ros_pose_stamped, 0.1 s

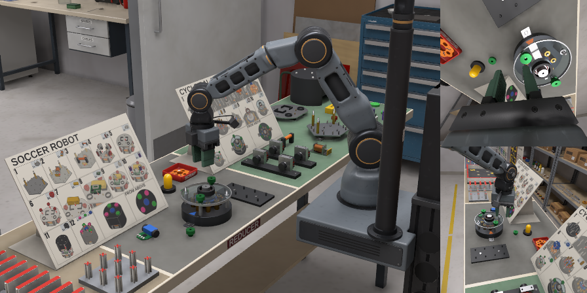R 478 200 140, -1 0 -100, -93 36 0, 34. Base. Camera -544 1677 899, 51 -78 -37, -84 -54 -2
pose: {position: {x: 0.4782, y: 0.1997, z: 0.1404}, orientation: {x: 0.568, y: -0.823, z: 0.000, w: 0.003}}
gripper: {position: 0.0337}
base: {forward: 0.0000, left: 0.0000, turn_left: 0.000}

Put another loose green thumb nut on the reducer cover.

pose: {position: {x: 0.5046, y: 0.1977, z: 0.1353}, orientation: {x: 0.741, y: -0.671, z: -0.004, w: 0.003}}
